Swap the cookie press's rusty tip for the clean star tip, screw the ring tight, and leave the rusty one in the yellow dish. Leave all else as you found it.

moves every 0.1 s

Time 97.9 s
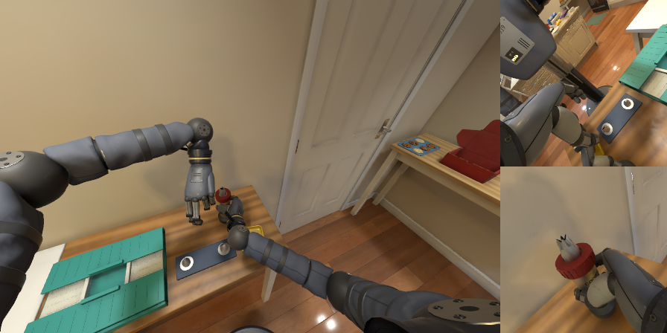C540 R471644364429548552558497582024t515526623i524562624m507567625r490544556l478542551e561629281 L463603327500600500497500600075t516498625i524408625m506409626r490460566l479461560e411546300

R521499536500508499500e498494513
R521499535500508500500t498536485e498494513
R520499532500507500500e498494512
R516501525500506500500e497495509
R511503517500504500500
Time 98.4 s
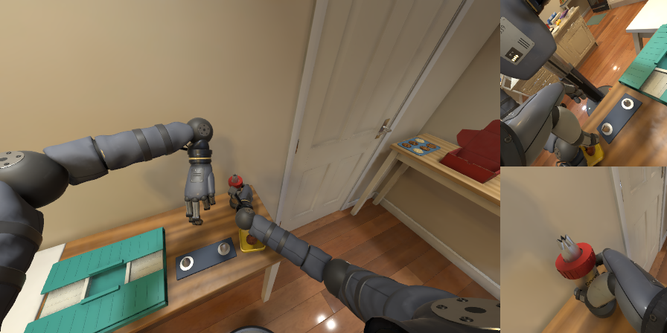C540 R482644382437548560568497574023t515526623i524562624m507567624r490544556l478542551e560626287 L463603327500600500497500600075t516498625i524408625m506409626r490460566l479461560e411546300

R505506508
R502507503500501499500 L500500499
hold
R500500499
hold
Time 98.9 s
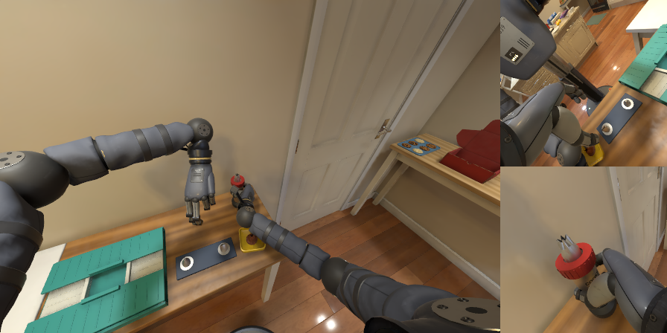C540 R484647385438549562569496572023t515526623i524562624m507567624r490544556l478542551e559626288 L463603327500600500497500600075t516498625i524408625m506409626r490460566l479461560e411547300

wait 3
Rt499536485 L500500499
hold
hold
R500501500t499533487i498492498m498483492
Rt499516496i499496499m499492497
Rt500499500i501500500m501500500r500500501
R501500499t500498500i500501500m501502500
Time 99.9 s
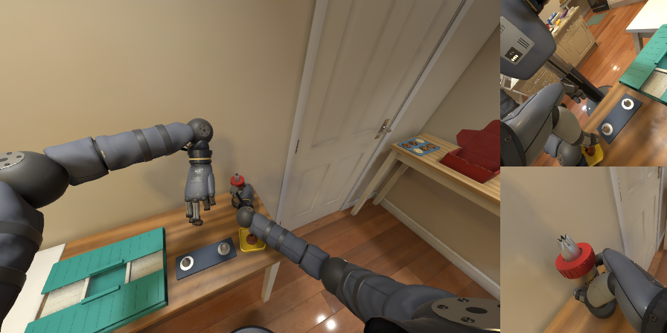C540 R484647385438549562569496572025t516526623i524563624m507568625r490544556l478542551e559626288 L463603327500600500497500600075t516498625i524408625m506409626r490460566l479461560e411547300

Rt499498500i500502500m500503500
Rt499497500i500503500m500504500
Rt499491500i500512500m499509500r500499502l500499502
Rt499481500i500521501m499517500r500497505l501498505
Rt500485500m499513500r500498504l500499504
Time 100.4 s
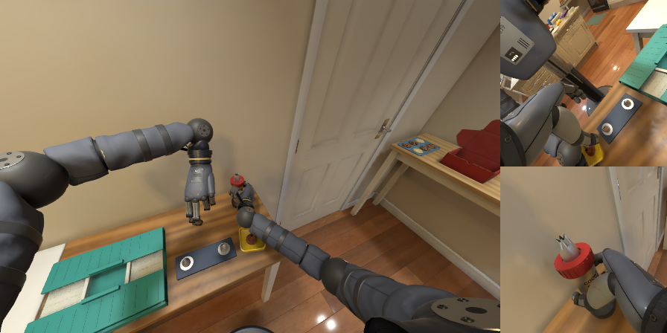C540 R484647385438549562569496572041t515518624i524572625m507576625r490543558l478541552e559626288 L463603327500600500497500600075t516498625i524408625m506409626r490460566l479461560e410547300

Rt500492500i500511500r500497504
Rm500502500r500498505l500500502
Rr500498505
Rr500500505
R500500499r499501504l500500502
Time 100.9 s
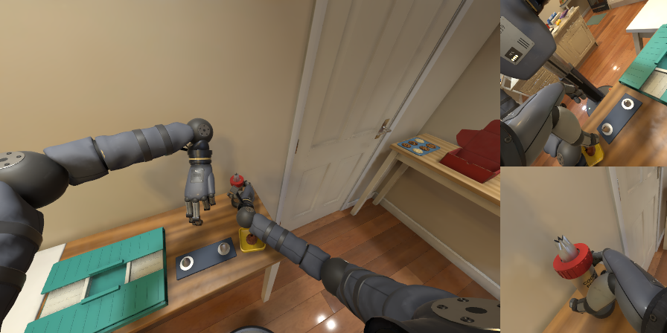C540 R484647385438549562569496572066t515506624i524587625m507587625r490539566l478540557e559626288 L463603327500600500497500600075t516498625i524408625m506409626r490460566l479461560e410547300

R502500498r499501503
R503500498
R503500498r500500499l501500501
R502500498
R502500498r501500498
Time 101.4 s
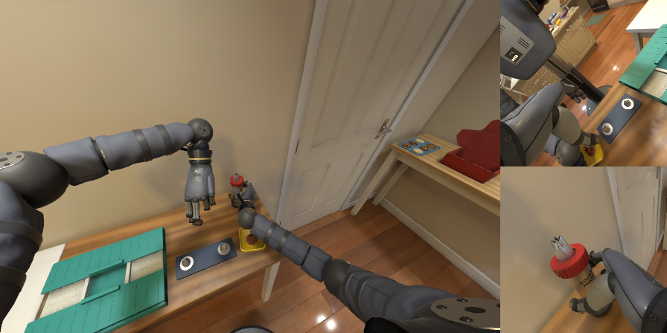C540 R485647384438549562569496572066t515506624i524587625m507587625r490540568l479540559e561627287 L463603327500600500497500600075t516498625i524408625m506409626r490460566l479461560e410547300

R505496494l500499501
R511491489r500500499
R519484481
R525478475e532500488
R528477472e536498487
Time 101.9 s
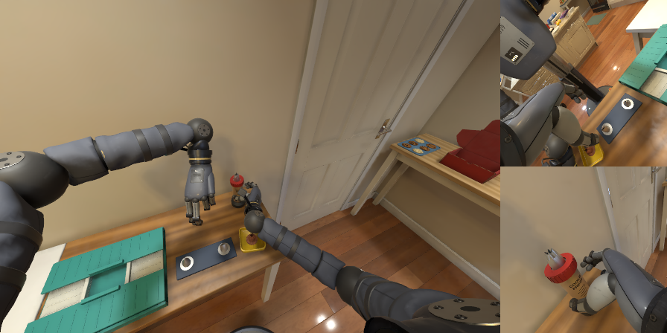C540 R491642377438549562569496572066t515506624i524587625m507587625r490540566l479539560e570627282 L463603327500600500497500600075t516498625i524408625m506409626r490460566l479461560e411547300

R528477473e534497486
R523481478e527497488
R516486484e520497491
R509492491
hold
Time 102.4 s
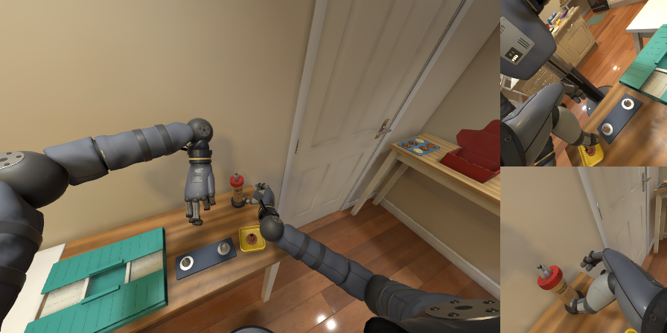C540 R503632366438549562569496572066t515506624i524587625m507587625r490540566l478539560e582626277 L463603327500600500497500600075t516498625i524408625m506409626r490460566l479461560e410547300

hold
R499500500
hold
hold
hold
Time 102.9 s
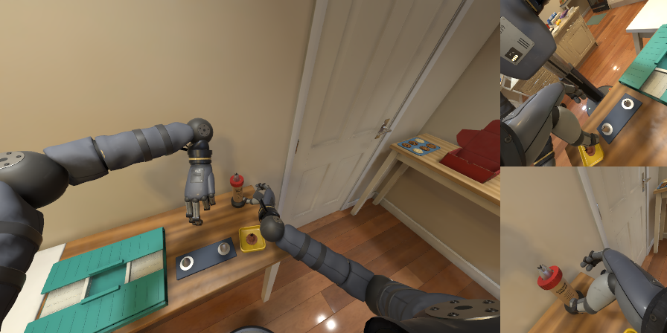C540 R503632365438549562569496572066t515506624i524587625m507587625r490540566l478539560e583626277 L463603327500600500497500600075t516498625i524408625m506409626r490460566l479461560e411547300

hold
hold
hold
hold
hold
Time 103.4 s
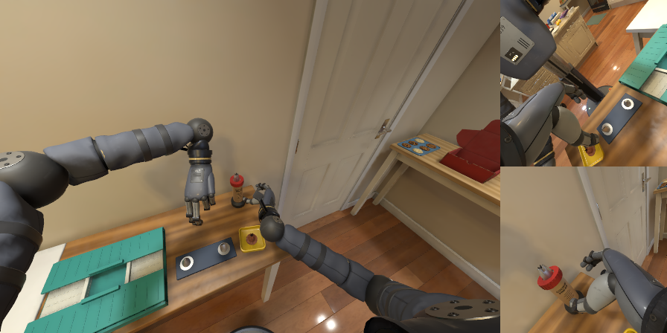C540 R503632365438549562569496572066t515506624i524587625m507587625r490540566l479539560e583626277 L463603327500600500497500600075t516498625i524408625m506409626r490460566l479461560e410547300

done
